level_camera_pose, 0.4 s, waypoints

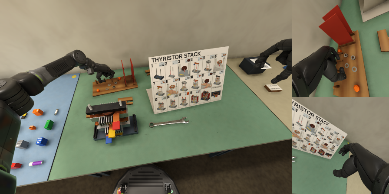R 404 248 302, 0 100 0, 0 0 100, 62, tips 15 8 124, 23 85 125, 6 85 126, -10 41 66, -21 39 59. L -248 516 542, 0 100 -1, -76 0 -65, 17, tips 17 -24 107, 17 -69 108, 6 -43 74, -10 -40 66, -22 -39 60. Base. Head 0 48. Camera 564, 0 79 62, 100 0 0
R601562326500600500500500600062t500500500i500500500m500500500r500500500l500500500 L438629385500600499424500435017t500500500i500500500m500500500r500500500l500500500 B500500500 E500500

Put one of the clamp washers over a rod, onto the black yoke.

R601562325500600500500500600063r500500499l500500499 L438641385500600500424501436018 E501500
